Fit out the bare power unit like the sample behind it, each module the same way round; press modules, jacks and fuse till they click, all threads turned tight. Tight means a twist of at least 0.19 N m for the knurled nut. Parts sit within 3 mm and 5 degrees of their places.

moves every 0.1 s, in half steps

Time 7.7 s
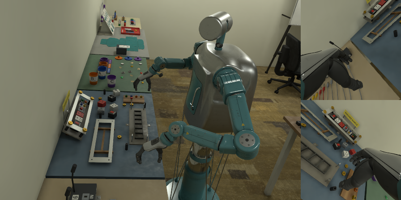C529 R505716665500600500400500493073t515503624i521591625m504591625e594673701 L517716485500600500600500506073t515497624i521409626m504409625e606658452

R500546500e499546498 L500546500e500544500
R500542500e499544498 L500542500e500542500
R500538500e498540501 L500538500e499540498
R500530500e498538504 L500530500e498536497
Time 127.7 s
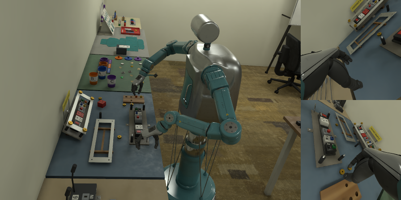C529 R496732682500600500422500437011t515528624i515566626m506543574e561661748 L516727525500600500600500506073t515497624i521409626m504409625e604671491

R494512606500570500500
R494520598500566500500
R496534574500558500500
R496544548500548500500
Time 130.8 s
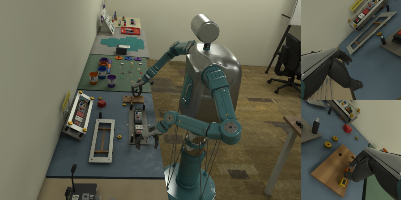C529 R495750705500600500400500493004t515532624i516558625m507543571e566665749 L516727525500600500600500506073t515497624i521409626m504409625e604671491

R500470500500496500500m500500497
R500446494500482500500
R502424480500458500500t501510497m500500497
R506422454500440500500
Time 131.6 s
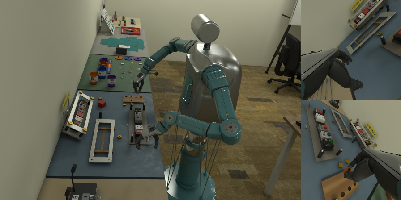C529 R498730684500600500426500432004t515533624i516559625m507544564e562658749 L516727525500600500600500506073t515497624i521409626m504409625e604671491

R517500383498424500500m500501498
R517502383498424502500
R517506387498426502500e422536440
R516514399500432500500
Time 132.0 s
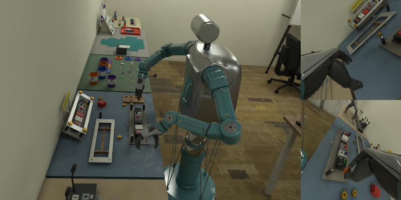C529 R501731659500600498472498404004t515533624i516559625m507545563e547667739 L516727525500600500600500506073t515497624i521409626m504409625e604671491

R512524419500442500500
R508532446498458500500
R504536476498476500500
R500530494500490500500
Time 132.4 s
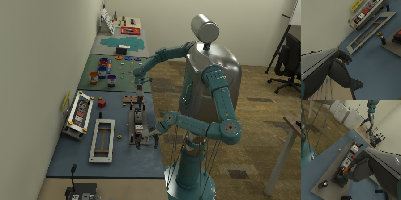C529 R503737647501600498503498400004t515533624i516559625m507545562e538673729 L516727525500600500600500506073t515497624i521409626m504409625e604671491

hold
R500504500
hold
hold
R500502502
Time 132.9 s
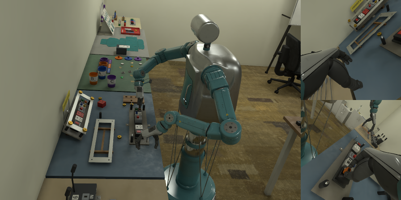C529 R503739647501600498505498400004t515533624i516559625m507545562e538674728 L516727525500600500600500506073t515497624i521409626m504409625e604671491

R502504502500502502500
hold
R500504500500502500500
R500506500
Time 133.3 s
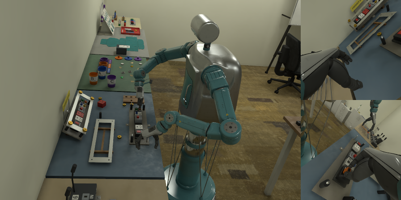C529 R503740647500600498503498400004t515533624i516559625m507545562e539674728 L516727525500600500600500506073t515497624i521409626m504409625e604671491

R500508500
R500510500
R500510500
hold
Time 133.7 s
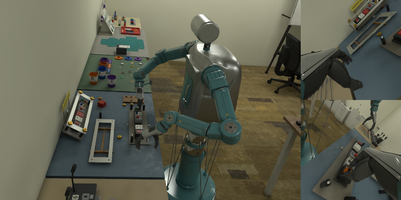C529 R503742647500600498503498400004t515533624i516559625m507545562e539675728 L516727525500600500600500506073t515497624i521409626m504409625e604671491

hold
hold
R502510502t502512496i502489496
R504516504
Ri502488496
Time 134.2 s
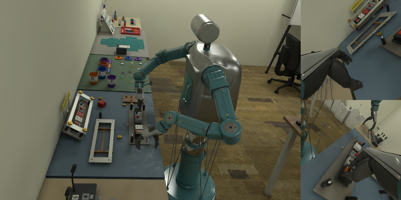C529 R503743647500600498503498400004t516533624i516559625m507545562e539675728 L516727525500600500600500506073t515497624i521409626m504409625e604671491

R502510502502500498500
hold
hold
R500504502500500500500t501509498i501491498
R498500500t500503499i500497499
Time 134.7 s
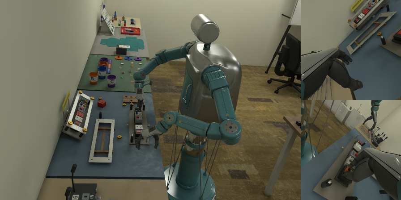C529 R503743647500600498503498400004t516533624i516559625m507545562e539675728 L516727525500600500600500506073t515497624i521409626m504409625e604671491

R498500500t500499500i500501500
R498500500t500499500
R500498500t500498500i500502500
R500494500t500498500i500502500
R500482500t500498500
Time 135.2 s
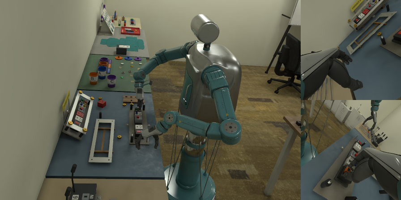C529 R503742647500600499503499400008t516530624i516562625m507545562e539675728 L516727525500600500600500506073t515497624i521409626m504409625e604671491

R500470500i500503500m500500501
R500468500m500499505
R500476502t500499500m500497506
R496488520m500499507
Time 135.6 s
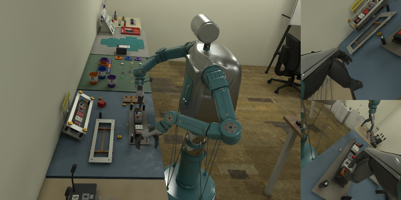C529 R503736648500600498503498400009t516529624i516565625m507543567e539673729 L516727525500600500600500506073t515497624i521409626m504409625e604671491

R493496534
R496500528t500499501i500501500m500500503
Rm499500502
Rm499500502
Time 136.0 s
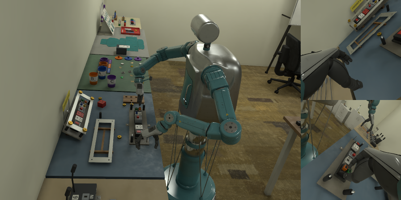C529 R502736652500600498503498400011t515528625i516566625m506543571e541671732 L516727525500600500600500506073t515497624i521409626m504409625e604671491

Rm500500502
Rm500500502
R498506502m500501502
R498516502502500500500
R500524502504500500500
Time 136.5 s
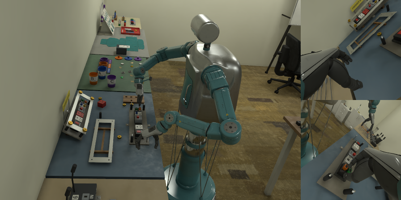C529 R502737652500600499503499400012t515528625i516566626m506543574e540672731 L516727525500600500600500506073t515497624i521409626m504409625e604671491

R504528502504500500500
R504528504504498498500i499500500
R505532508
R505534510
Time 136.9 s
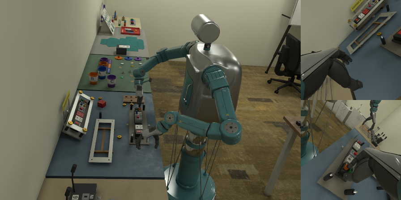C529 R502739652500600499504499400010t515528625i516562624m506543574e540673730 L516727525500600500600500506073t515497624i521409626m504409625e604671491

R505534510506500498500i499504502
Ri499506502
R505532512
Ri499508503
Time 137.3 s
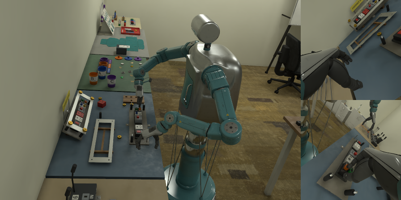C529 R502739652500600499504499400010t515528625i516562624m506544574e540673730 L516727525500600500600500506073t515497624i521409626m504409625e604671491

hold
Ri499508503
R505534510i499509503
R507538511i499510503e496502494
